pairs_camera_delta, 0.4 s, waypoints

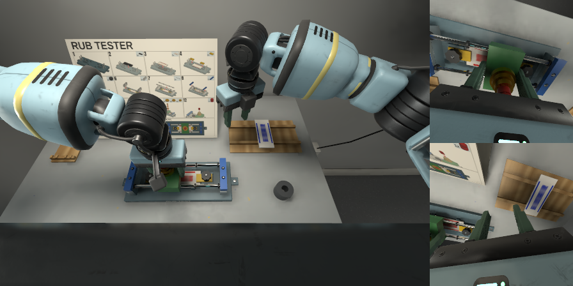R 62 -70 521, 0 56 83, 88 -40 27, 47. L -122 78 480, 0 56 83, -100 0 -1, 58. Base. Head 0 56. Camera 514, 0 -56 -83

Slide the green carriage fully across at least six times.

R: position x=+0 y=+0 z=+0 | L: position x=+40 y=+0 z=+0 rotation rx=+0.0 ry=+0.0 rz=+0.3 grip=-10 | base forward=+0 left=+0 turn_left=+0.0 | head pan=-0.1 tilt=+0.0
